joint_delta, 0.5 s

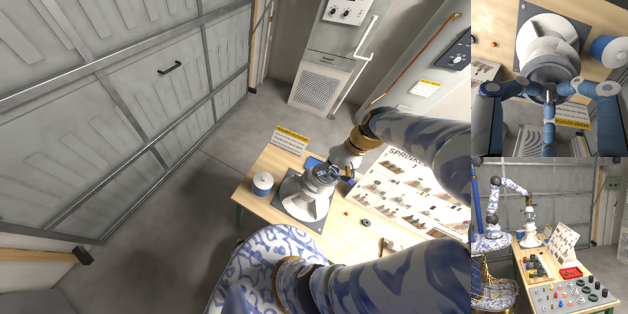R joints 24 6 34 116 -2 58 -65, 420 59 976, 2 3 -100, 24 97 3, 23, tips 0 -19 133, 17 10 132, -17 10 132. Torso joints 470. Base. Camera 0 190 1483, 48 31 -82, 54 -84 0

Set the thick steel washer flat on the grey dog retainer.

R500500500500500499500509t500493500i505503500m495503500
